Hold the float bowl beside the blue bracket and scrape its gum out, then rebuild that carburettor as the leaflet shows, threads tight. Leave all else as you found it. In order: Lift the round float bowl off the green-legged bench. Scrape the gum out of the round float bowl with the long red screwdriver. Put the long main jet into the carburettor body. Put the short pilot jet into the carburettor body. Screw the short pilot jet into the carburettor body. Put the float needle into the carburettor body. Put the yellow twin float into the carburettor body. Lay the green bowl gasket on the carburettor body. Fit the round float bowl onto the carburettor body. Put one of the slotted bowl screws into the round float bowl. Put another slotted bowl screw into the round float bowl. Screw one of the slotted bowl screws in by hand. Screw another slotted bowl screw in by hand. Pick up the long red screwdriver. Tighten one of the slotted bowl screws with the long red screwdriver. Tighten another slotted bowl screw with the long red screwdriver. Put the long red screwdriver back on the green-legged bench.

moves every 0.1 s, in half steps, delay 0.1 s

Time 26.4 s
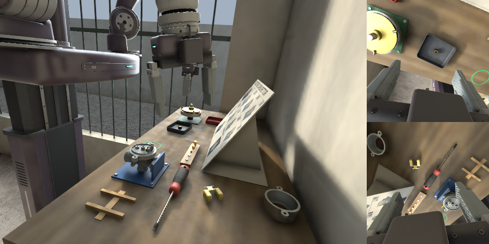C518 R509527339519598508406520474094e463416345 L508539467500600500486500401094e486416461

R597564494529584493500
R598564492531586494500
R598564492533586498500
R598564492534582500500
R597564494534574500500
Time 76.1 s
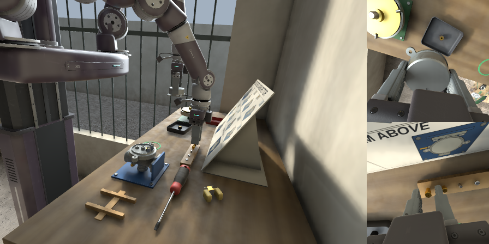C518 R519574412500600500472500404026e475466393 L496539471500600500486500401070e474415465

hold
R497498498
R497498498500498500474
R498498499
hold
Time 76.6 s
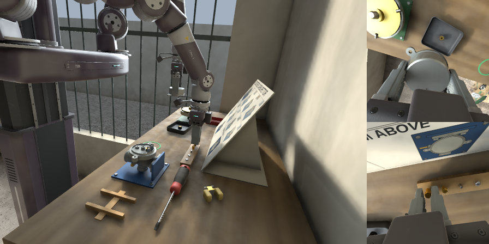C518 R519574412500600500473500404010e475466393 L496539471500600500486500401070e474415465

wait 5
R497498498
hold
hold
hold
R497492498
R497486498
R498478499
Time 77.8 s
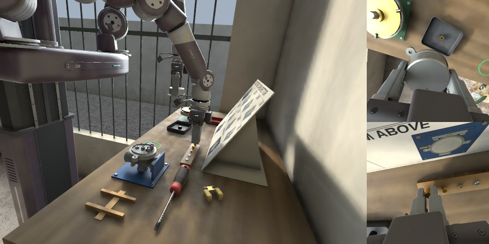C518 R519572412500600500473500404010e475465393 L496539471500600500486500401070e474415465

R498476499
R498476499
R495476497
R491462492500492500500
R483448483500480500500
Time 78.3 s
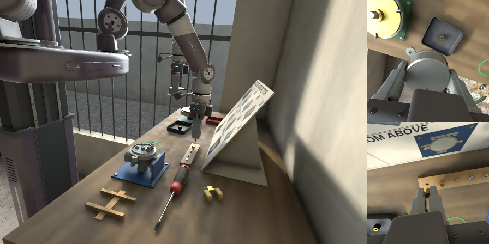C518 R518565411500600500475500403010e474458393 L496539471500600500486500401070e474415465

R467436467500466500500
R451432451500454500500
R434440434499450502500
R422456424498452503500
R416474415499452502500
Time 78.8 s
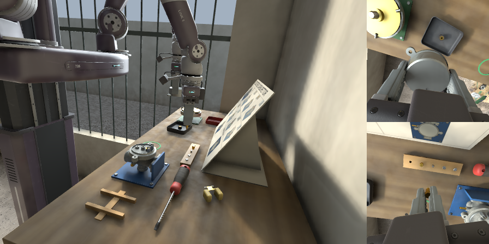C518 R504550397501600501515501401010e466436384 L496539471500600500486500401070e474415465

R412490412499454502500
R409498410497458501500
R411500411497464501500
R420504422499476502500
R437510439499490502500
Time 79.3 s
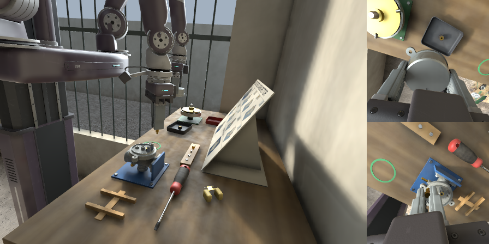C518 R481549375500600501547501412010e459427371 L496539471500600500486500401070e474415465

R461514461
R478512480e511506491 Le498500499
R490506493
hold
hold
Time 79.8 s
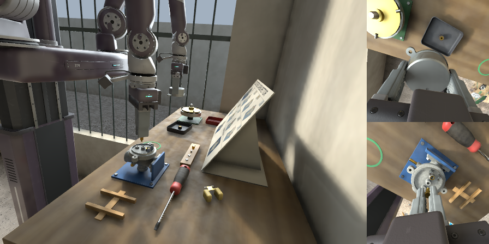C518 R476552369500600500548500412010e460428368 L496539471500600500485500401070e474416465

hold
R501504498
R504510501
R504514501498500499500
R500512500
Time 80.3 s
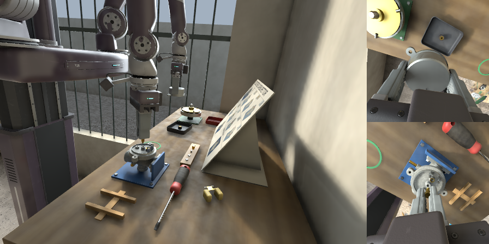C518 R477554370500600500548500412010e462429369 L496539471500600500486500401070e474416465

R498508499
R497504498
hold
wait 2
R497500501
R497502501502500501500
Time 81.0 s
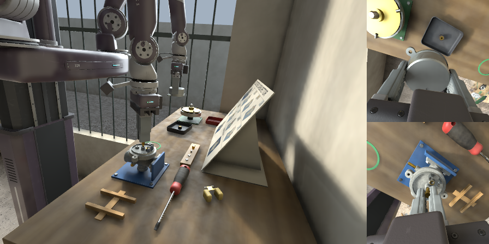C518 R477556369500600500548499412010e462431369 L496539471500600500486500401070e474416465

R497506501
R497508501
R497506501
hold
hold
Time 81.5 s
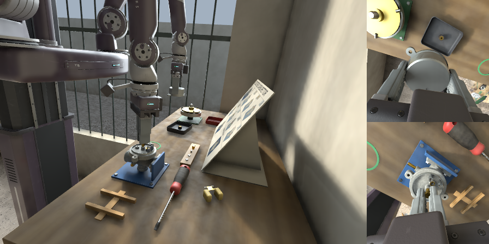C518 R477557370500600500548500412010e463432369 L496539470500600500486500401070e474416465

hold
R497504501501544498500
R497504501501586498500
R499504502500602500500e507504505
R499504502499598502500
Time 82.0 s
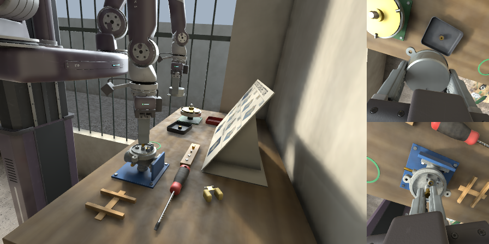C518 R477557370501600500509500400010e464431369 L496539471500600500486500401070e474416465

R498504503500562500500
hold
R498504503500504500500
hold
hold
